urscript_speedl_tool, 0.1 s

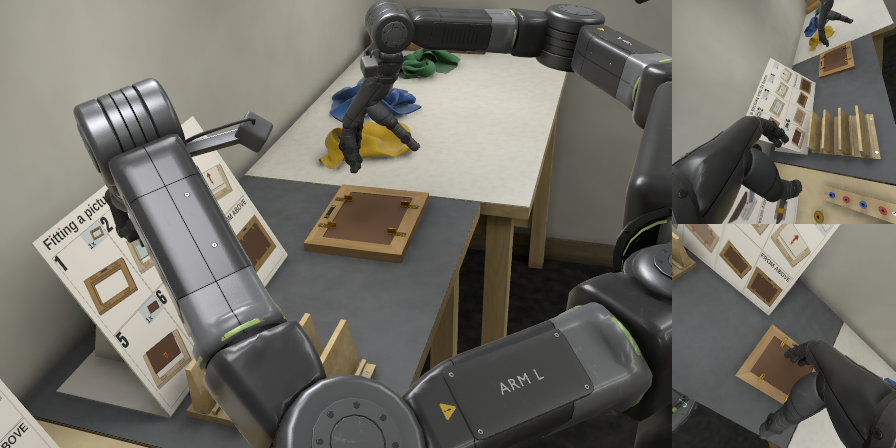R 46 572 1189, 40 91 -13, -86 42 28, 96, tips 15 -12 123, 21 106 124, 4 106 125, -12 106 122, -28 105 102. L -192 430 665, 0 100 0, 27 0 -96, 59, tips 15 -10 125, 24 -84 126, 7 -84 126, -10 -41 66, -21 -39 59. Base. Camera 754, -3 51 86, 100 6 0

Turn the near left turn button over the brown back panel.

halt
